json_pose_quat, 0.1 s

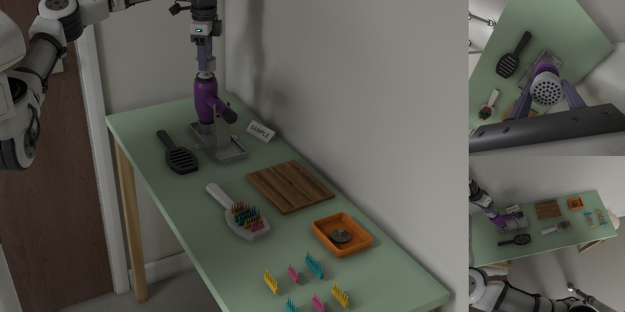R 855 97 222, 0 0 -100, 83 55 0, 57. Base. Camera -103 -955 829, 60 59 -54, 70 -71 0
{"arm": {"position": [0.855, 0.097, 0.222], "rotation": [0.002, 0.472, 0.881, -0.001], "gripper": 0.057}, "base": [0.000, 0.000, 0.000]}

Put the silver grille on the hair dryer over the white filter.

{"arm": {"position": [0.855, 0.097, 0.211], "rotation": [0.002, 0.465, 0.885, -0.001], "gripper": 0.047}}
